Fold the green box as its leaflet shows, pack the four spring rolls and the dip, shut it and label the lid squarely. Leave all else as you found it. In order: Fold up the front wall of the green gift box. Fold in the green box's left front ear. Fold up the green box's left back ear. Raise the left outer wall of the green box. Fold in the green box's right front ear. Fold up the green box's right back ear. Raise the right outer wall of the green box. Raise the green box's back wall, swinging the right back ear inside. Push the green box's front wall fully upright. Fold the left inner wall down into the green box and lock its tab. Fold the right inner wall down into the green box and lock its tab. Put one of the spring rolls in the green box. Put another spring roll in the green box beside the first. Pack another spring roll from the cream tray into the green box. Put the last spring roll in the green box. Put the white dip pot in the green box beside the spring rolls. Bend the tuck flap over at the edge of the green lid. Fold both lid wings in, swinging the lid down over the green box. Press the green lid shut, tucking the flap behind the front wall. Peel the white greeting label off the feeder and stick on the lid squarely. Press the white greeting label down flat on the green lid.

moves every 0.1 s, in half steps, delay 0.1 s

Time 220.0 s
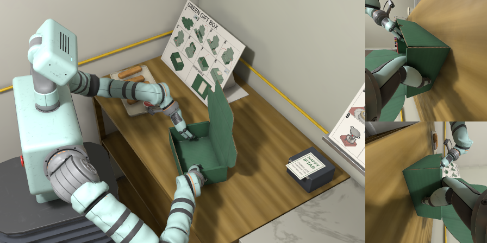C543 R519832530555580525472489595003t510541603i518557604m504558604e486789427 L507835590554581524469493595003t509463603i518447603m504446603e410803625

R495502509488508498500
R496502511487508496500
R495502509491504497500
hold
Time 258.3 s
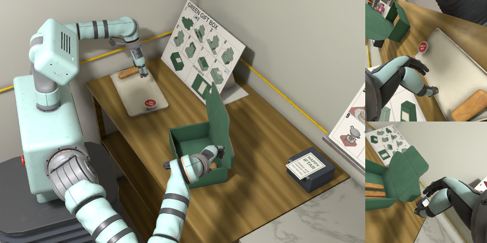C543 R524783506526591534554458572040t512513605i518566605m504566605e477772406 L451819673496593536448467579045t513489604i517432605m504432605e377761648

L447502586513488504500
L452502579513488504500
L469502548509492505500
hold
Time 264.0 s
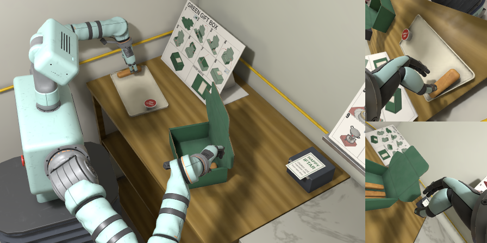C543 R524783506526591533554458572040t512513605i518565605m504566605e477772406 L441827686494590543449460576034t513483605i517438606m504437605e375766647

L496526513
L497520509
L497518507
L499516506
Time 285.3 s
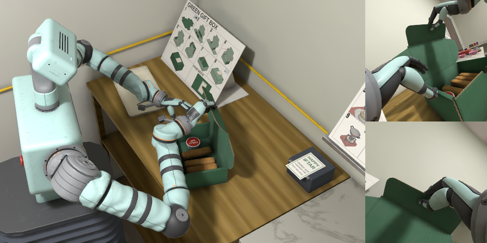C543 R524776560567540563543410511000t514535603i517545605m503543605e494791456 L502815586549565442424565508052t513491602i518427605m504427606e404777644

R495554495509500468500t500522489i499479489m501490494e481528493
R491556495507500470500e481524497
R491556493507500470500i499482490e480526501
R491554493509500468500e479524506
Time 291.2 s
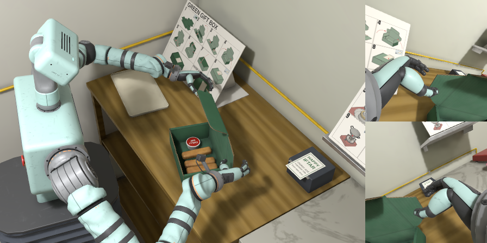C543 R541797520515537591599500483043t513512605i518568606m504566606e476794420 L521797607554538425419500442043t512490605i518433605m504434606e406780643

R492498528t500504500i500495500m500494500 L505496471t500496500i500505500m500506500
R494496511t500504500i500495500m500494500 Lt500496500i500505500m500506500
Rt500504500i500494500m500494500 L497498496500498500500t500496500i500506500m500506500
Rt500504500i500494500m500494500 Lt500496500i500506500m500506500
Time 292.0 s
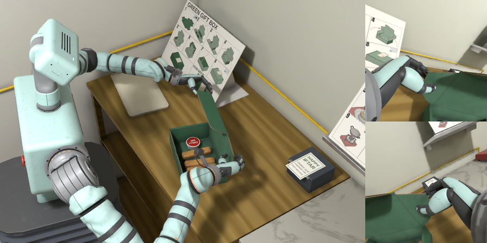C543 R540797524515538591599500483021t513520605i518555606m504552606e477796423 L522797603555538425419500441020t513480605i518447606m504449606e407784641

Rt500505500i500494500m500494500 Lt500495500i500506500m500506500
Rt500505500i500494500m500494500 Lt500495500i500506500m500506500
Rt500505500i500493500m500494500 Lt500495500i500506500m500506500
Rt500505500i500493500m500494500 Lt500494500i500507500m500505499
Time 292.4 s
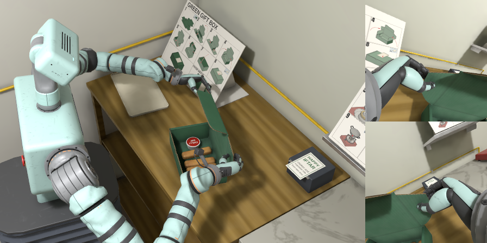C543 R540797524515538591599500483008t513526605i518548606m504546606e477796423 L522797603555538425419500441008t513474605i518453606m504455606e407784641

Rt500505500i500493499m500496499 Lt500494500m500501499
Rt500505500i500495499m500498499 Lt500494500
Rt500506498i500495498m500497498 Lt501494498i499504498m500504498
Rt501513495i499492496m500494496 Lt502486494i499508496m500507497
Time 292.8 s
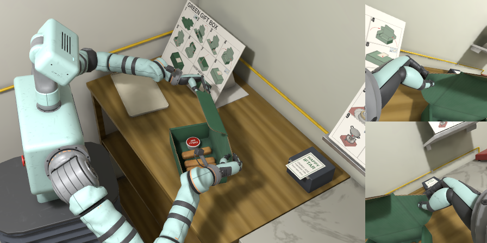C543 R540797524515537591599500483001t513529605i518542605m504544606e477796423 L522797603554538425419500441001t512472605i518459605m504457605e407784641

Rt502520491i499487494m500491495 Lt503478490i498513494m500509496
Rt502520491 Lt503477490m500506497
Rt503520492m501491496 Li498509495
Ri502487494 Lt503478491i497508496
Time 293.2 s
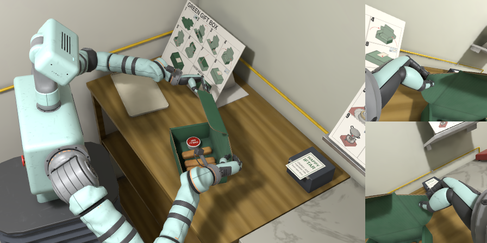C543 R540797524515537591599500484000t512531604i514541604m503542605e477796423 L522797603554538425419499441000t513472605i520462604m503460604e408784641

hold
Li496507496
hold
hold
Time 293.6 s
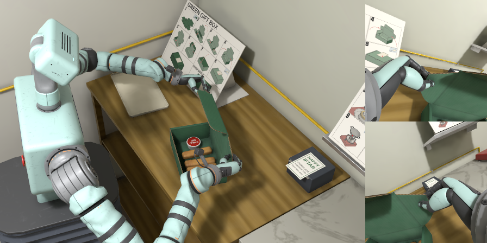C543 R540797524515538591599500484000t513530604i517540605m506542606e477796423 L522797603554538425419499441000t512472604i516461604m503460604e408784641

R486498500500514500500 L488500490500486500500
R472500501500530500500e468556538 L477500484500472500500
R466500502500536500500 L473500482500464498500
R466498504500536500500 L476500480500464498500
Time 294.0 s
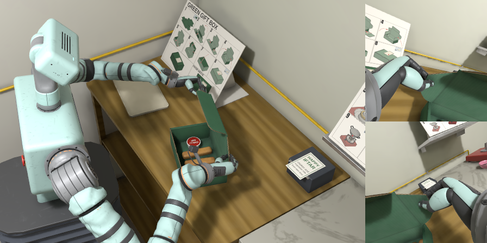C543 R536797524531538587594500467000t513531604i517541605m506542606e471805429 L518797601566538435430500429000t512471604i515461604m503459604e403798632

R467498507500536500500i499488495m499491495 L478500477500464500500t504478491
R465500512500536500500 L477500473500464500500
R460502517502536500500 L474502468500462498500
R459502523502536498500i497489494m497490494e454542589 L474502464500464498500
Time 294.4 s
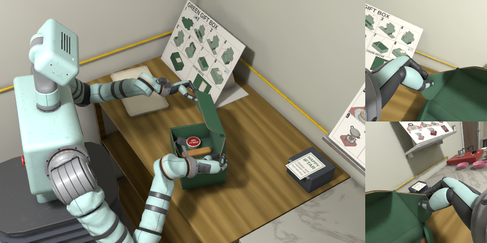C543 R530797524553538576582500443000t514531604i520540605m507542605e461817446 L514798597581537455451500413000t512471604i515461604m503460604e402814614

R460504527500534500500e458530588 L475504461500466500500
R460506529500532500500e457522586 L477506459500468500500
R462510529500530500500t502521491i500489495m498493497e460516576 L479510457500472500500t502478490
R464514528500526500500i501490495m498496498 L481514459500476500500e500518439
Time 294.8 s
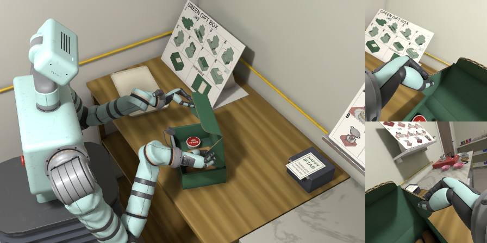C543 R522799529570537561565500424000t513528605i516538604m506539604e452823463 L509799590589537475473500404000t513471604i515461604m503460604e402823594

R464518530500520500500m498495497 L481516460500480500500e498508462
R468518530500516500500 L484518464500484500500t501479491i501510495e496508464
R479512520500508502500t501520492i499487493m499492495 L490512473500492502500e498506474
Rm500491495
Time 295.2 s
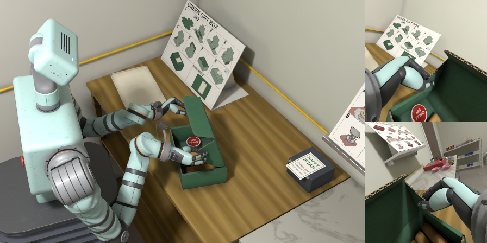C543 R517802533578537550554500416000t514531604i517543606m502541605e445824472 L505803585592537488487501401000t514471604i517459605m503460604e401824587

L501500492498502500500
R497500507t501518493m503491495
Lt498478491m501503499
R495502507 L499500492
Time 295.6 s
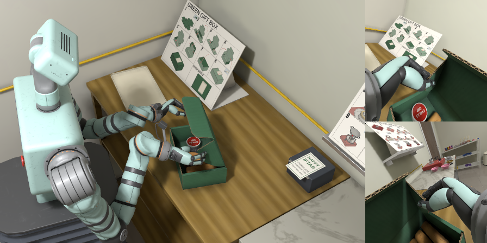C543 R517802533578537550554500416000t515530604i518543605m502541605e445824472 L505803585592537488487500401000t514471604i517459605m503460604e401825586

R485512507500500502500t499518493i498484493m503490494 L490510491
R472522505500502502500 L482522489500506500500
R468528503502502500500 L480530489
R472530501502500498500 L482532491500506498500
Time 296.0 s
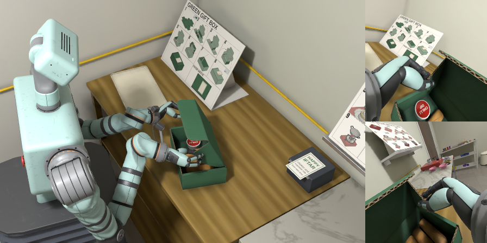C543 R513806533580536547551500414000t515530604i519543606m502540605e441824472 L502807584592536488486501401000t513471604i518459605m504460605e396825587

R478534500504498497500i497483491 L485534492497504496500e466498518
R482536499504498497500 L485536494497504494500
R483538497504496497500e463506482 L487536496499504494500e466500502
R485538496504496497500e449506488 L489534498499504496500e469502487
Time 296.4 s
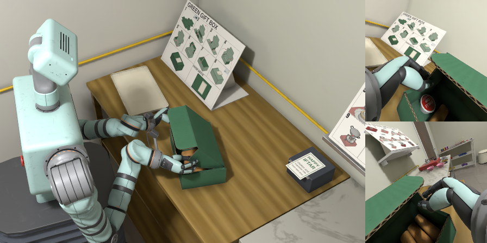C543 R509813532582532547550499414000t514530604i518543605m502540605e435825468 L499814584594531487486501401000t511471604i518459605m504460605e388825589

R489524498e466502493 L495522495
Rt499518493i498483492m502490494e487500496
Ri498482491 L501500494i499511495m500505497
hold
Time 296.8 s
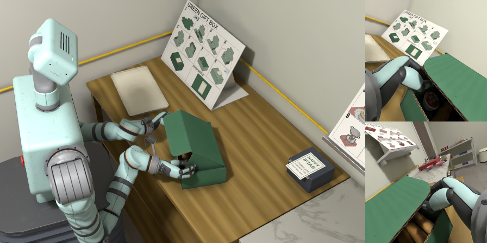C543 R508816531582531548550499414000t514530604i517542605m503540605e431826467 L498817584594530486486501401000t511471604i517459605m504459605e386825587

Rt498518493m501491495 Lt501483494i500508497m500504498
Lt501494498i502503499m500501499
R498500500 L500498498t500501500i502499500m500499500
Lt500502500i501499500m500499500
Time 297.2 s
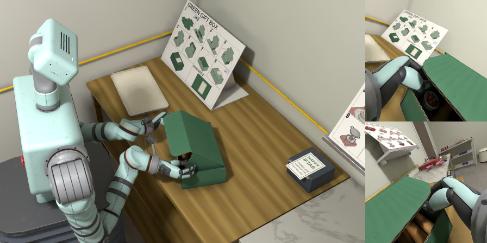C543 R508816531582531548550500414000t513530604i517542605m503540605e431826467 L498817584594531486485501401001t511472604i517458605m504459605e386825587

R496500499m502491494 L500498498t500502500i501498501m500498500
L500496500t500501500i500497501m500497500
L498496500t500504499i500491500m500492500
R496498499 L498496500t501510500i500482500m500486500
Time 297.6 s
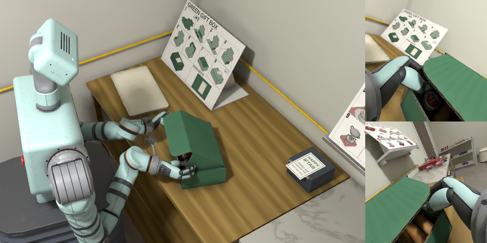C543 R508816531582531548550500414000t513530604i517541605m503540604e431826467 L498817584594531485484500401007t511475604i517455606m504455605e386825588

L494496501t501514500i500477498m500482500
L481496497t501517500i500472495m499480500
R496500501500498500500 L465496494t501515500i500483498m499483500e463500482
L446492493t501509500i500493500e443498471
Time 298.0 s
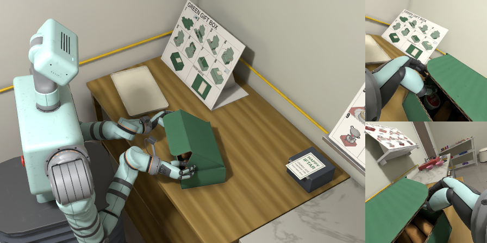C543 R508816530582531548551499414000t513530604i517541605m503540604e431826467 L494817584594531485484500401049t512492604i517427603m504433605e381825586

L441490501500502498500t501503500i500500502
L459494533497512492500t500499500i500502502
L483498568496522488500e451472575
L496498586495526485500e460466579
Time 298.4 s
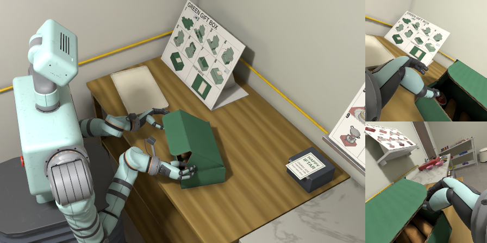C543 R508816530582530548551499414000t513529604i517540605m503540604e431826467 L486816590593527476475500403054t513494604i517427605m504428605e369821593

L501498583495524485500e472466574
L500496551498516490500e485478545
L499496516
hold
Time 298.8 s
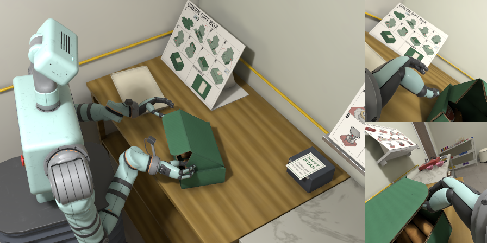C543 R508816531582530548551499414000t513529604i517541605m503540604e431826467 L486815602591519464464500407053t513494604i517428605m504428605e365816604

hold
hold
hold
L527486504508512501500
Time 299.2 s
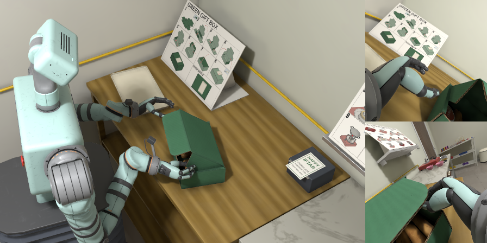C543 R508816530582530548551499414000t513529604i517541605m503540604e431826467 L486815602592519465464500407053t513494604i517428605m504428605e365816603

L552474508517526503500
L562470510519530505500
Rt498518493i499485492 L562468510519530505500e572436606
L560466510521530505500
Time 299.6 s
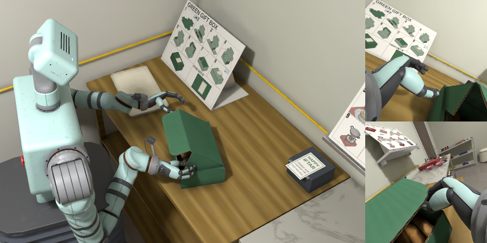C543 R508816531582531548551499414000t513529604i517540605m503540604e431826467 L498810603582527449445511417053t513494604i517428605m504428605e379806624

L560468510521530505500
L560468508521530505500
L560466508521530505500
L560468506519530505500
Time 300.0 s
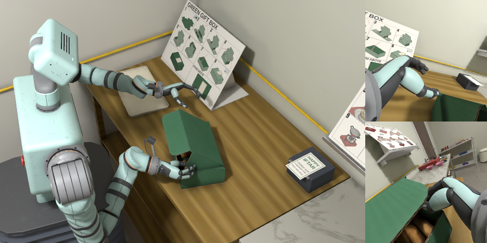C543 R508816530582531548551499414000t512529604i518540605m503540604e431826467 L511804605568538437428521434053t513494604i517428605m504428605e395789640

L557470503519530505500
L546476486521530505500
L538482470521530505500
L526488451521530505500
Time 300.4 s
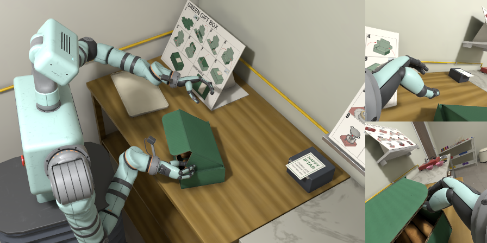C543 R508816531582531548551499414000t512529604i518540605m503540604e430826466 L522800602551550430414526456053t513494604i517428605m504428605e412771645

L516494437521530507500
L512496427521530507500
L513498421519530505500
L514500413519530505500
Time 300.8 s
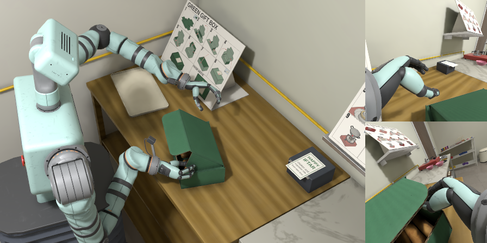C543 R508816530582531548551499414000t512529604i518540605m503540604e430826466 L525800587533562429406528480053t513494604i517428605m504428605e426758643

L513504405519530507500
L508508399519528507500
L501514407517524503500
L492518437510514500500
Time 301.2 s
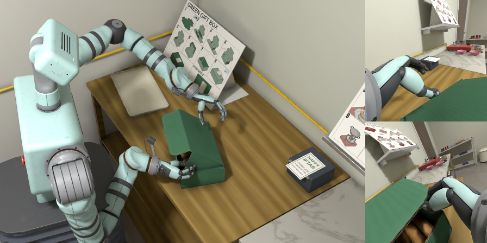C543 R508816530582531548551499414000t512529604i518540605m503540604e430826466 L527803567517573433403526504053t513494604i517428605m504428605e441749634

L483518470
L486510490
hold
hold
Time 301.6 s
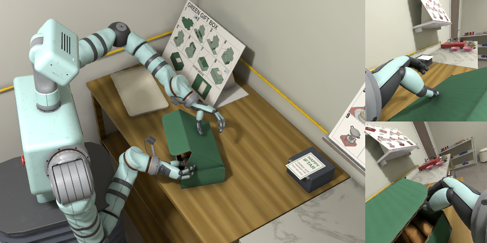C543 R508816531582531548551499414000t512529604i518540605m503539604e430826466 L525806563515574434404526506053t513493604i517428605m504428605e442751634

L498498498
Rt499514495i498488494m501494496
Rt500505499i499496498m501498499
R498498502t500499500i500501500m500501500
R496498503t500499500i499501500
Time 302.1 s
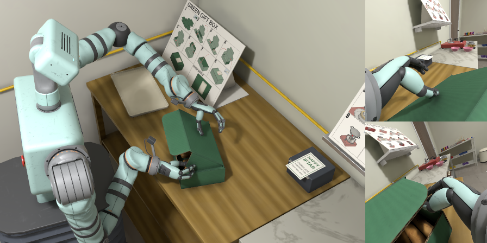C543 R508816530582531548551499414000t512528605i518541605m502540604e430826466 L524806563515574434404526506052t513493604i517428605m504428605e442751634

Rt500498500i500502500m500502500
R498496500t500498500i500502500m500502500
R498496500t500495500i500507500m500508500
R496496501t500490499i500516499m500515500
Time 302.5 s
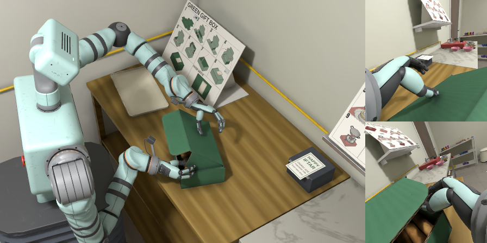C543 R507816531582531549551500414005t512526605i518544605m502543604e430826467 L525806563515574434403526506052t513493604i517428605m504428605e442751634

R494496499t500486500i500522499m499523500
R477494496t500483500i500523499m501521500
R460492488t500485500i500516500m501517500 Lt500502500
R449490474502498498500t500492500i500508501m501509501
